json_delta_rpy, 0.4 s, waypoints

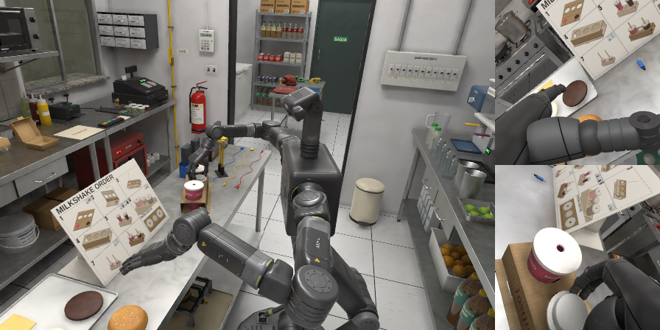R 441 -332 995, -1 0 -100, 73 68 -1, 47, tips 16 14 125, 24 75 126, 6 78 126, -10 43 56, -22 41 51. L 437 376 1051, 0 0 -100, -97 26 0, 96, tips 115 7 57, 26 -141 100, 5 -153 102, -17 -145 98, -38 -123 84. Base. Camera 221 1055 1709, 0 -91 -42, -100 -1 4

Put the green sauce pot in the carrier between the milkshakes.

{"right": {"position": {"x": 17.9, "y": 8.3, "z": 0.8}, "rotation": {"roll": -0.3, "pitch": -0.4, "yaw": 1.7}, "grip": 0.34, "thumb": {"thumb_x": 0.3, "thumb_y": 11.5, "thumb_z": -1.1}, "index": {"index_x": -0.9, "index_y": -4.3, "index_z": -1.1}, "middle": {"middle_x": -0.1, "middle_y": -7.2, "middle_z": -1.7}, "ring": {"ring_x": -0.2, "ring_y": -0.2, "ring_z": -0.1}, "little": {"little_x": 0.6, "little_y": -0.9, "little_z": 0.9}}, "left": {"position": {"x": -0.1, "y": 0.2, "z": -0.1}, "thumb": {"thumb_x": 0.0, "thumb_y": 0.8, "thumb_z": 0.1}, "index": {"index_x": -0.1, "index_y": -0.7, "index_z": -0.5}, "middle": {"middle_x": -0.4, "middle_y": -0.4, "middle_z": -0.4}, "ring": {"ring_x": 0.2, "ring_y": -0.3, "ring_z": -0.1}, "little": {"little_x": 0.3, "little_y": -0.7, "little_z": 0.5}}}
